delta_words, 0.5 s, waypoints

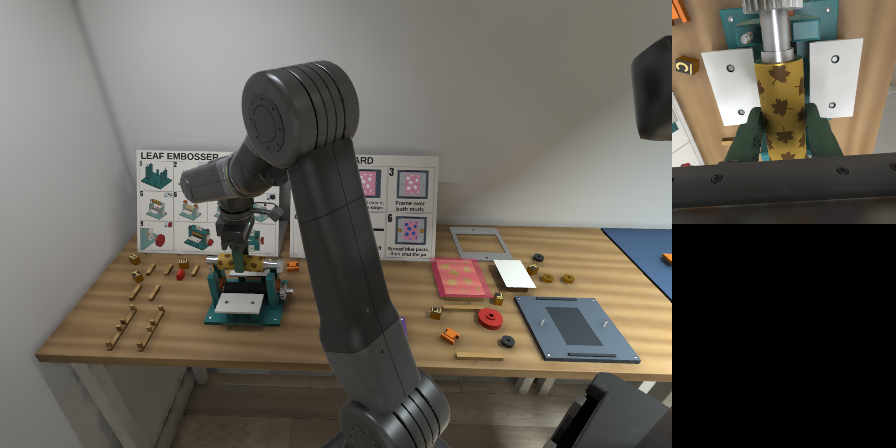R -218 556 674, -6 100 0, -3 0 -100, 37. Base. Camera 693, 0 56 83, 100 0 0

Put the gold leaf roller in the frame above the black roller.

R right 2 down 13 near 1 tipaway 0 close 10 B500500500
